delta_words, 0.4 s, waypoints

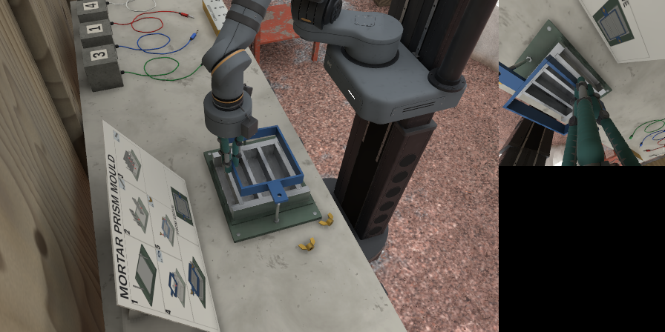R -38 772 658, -1 100 0, -95 0 -31, 13. Base. Camera 894, 1 77 64, 100 -1 0

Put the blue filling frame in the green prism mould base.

R down 7 away 2 tipright 2 close 13 B500500500
